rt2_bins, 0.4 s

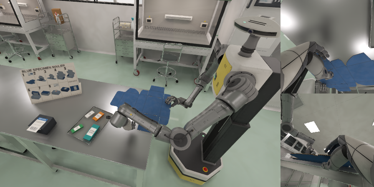R 405 -22 3, 57 81 -15, 24 1 97, 37, tips 14 24 135, 25 78 135, 6 77 136, -11 78 131. L 657 297 102, 3 -94 -35, 30 -32 90, 55, tips 13 -15 134, 25 -86 135, 6 -86 136, -11 -87 131. Base. Camera 427 874 894, 20 -72 -66, -96 -29 3

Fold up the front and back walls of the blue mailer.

0 128 128 128 128 128 128 201 129 133 128 128 123 128 128 123 128 128 123 128 128 128 128 128 128 128 120 128 128 128 128 128 128 128 128 128 128 128 128 128 128 128
